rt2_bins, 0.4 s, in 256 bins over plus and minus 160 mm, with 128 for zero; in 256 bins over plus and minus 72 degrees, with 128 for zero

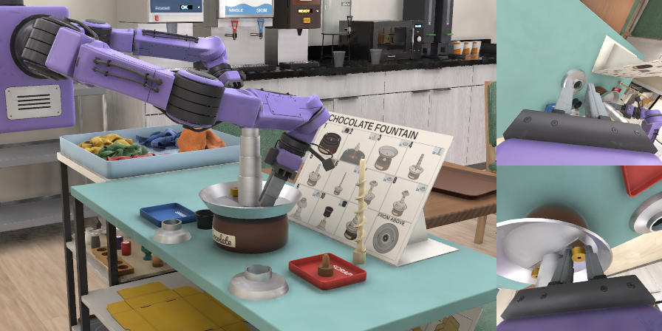R 495 -327 118, -37 21 -91, -48 -88 0, 25. L 685 111 229, 9 -53 -84, 15 -83 54, 26. Base. Camera -310 -1543 537, 51 83 -23, 85 -53 0

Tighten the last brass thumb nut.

0 127 128 129 128 128 60 209 128 128 128 128 128 128 185 128 128 128
